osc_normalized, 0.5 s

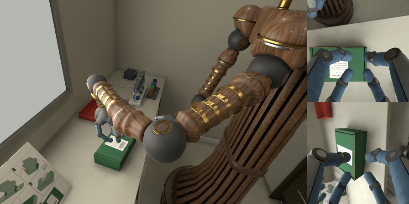R 452 183 169, 71 -7 -70, -45 73 -52, 50, tips 0 -35 179, 35 0 179, 0 35 179, -35 0 178. L 613 310 219, -31 3 -95, -61 77 22, 40, tips 0 30 179, 30 0 179, -1 -30 179, -30 0 179. Base. Camera 378 876 846, 11 -82 -56, -97 -21 12

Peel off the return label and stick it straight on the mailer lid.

done
